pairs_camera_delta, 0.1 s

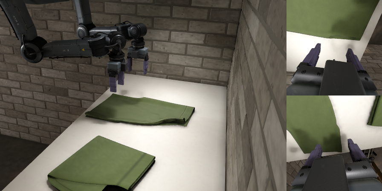R -119 -45 1198, -3 90 43, -30 40 -87, 79. L -30 -134 1391, -2 90 43, -92 -18 34, 78. Base. Camera 658, 3 -90 -43

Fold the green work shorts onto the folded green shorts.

R: position x=+3 y=+2 z=+2 rotation rx=+0.1 ry=-3.2 rz=-1.5 | L: position x=+3 y=+5 z=+0 | base forward=+0 left=+0 turn_left=+0.0
